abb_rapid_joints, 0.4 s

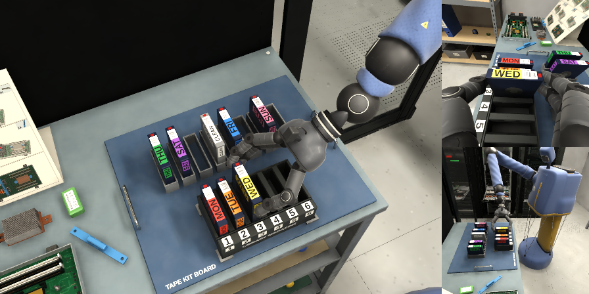R joints 117 3 -123 112 -3 -16 -152, 633 401 139, 19 81 -55, 97 -23 1, 95, tips 0 -61 177, 15 57 178, -15 57 178. Torso joints 601. Base. Camera 322 666 900, 46 -30 -84, -60 -80 -4
MoveAbsJ [117.2,2.7,-123.1,112.3,-2.7,-15.5,-151.6], vmax, fine, tool0;
g_MoveTo 95.4;
Set_thumb [0.0,-61.3,176.8];
Set_index [15.2,56.6,178.1];
Set_middle [-15.2,56.7,178.2];
Set_torso [600.5];
Set_base [0.0,0.0,0.0];

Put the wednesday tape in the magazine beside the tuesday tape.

MoveAbsJ [114.3,1.9,-124.8,111.5,-1.5,-16.9,-153.9], vmax, fine, tool0;
g_MoveTo 80.5;
Set_thumb [0.0,-28.2,173.1];
Set_index [15.2,28.4,175.2];
Set_middle [-15.2,30.6,175.4];
Set_base [0.0,-0.1,0.0];
